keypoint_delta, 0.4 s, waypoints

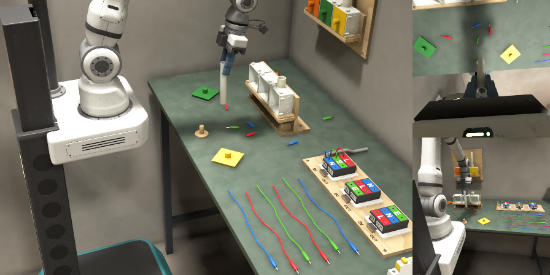R 59 789 1627, -22 97 -8, 34 0 -94, 19. Base. Camera 1015, 0 54 84, 100 0 0

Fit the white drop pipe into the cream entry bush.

R631429535501501497497501505 B500500500
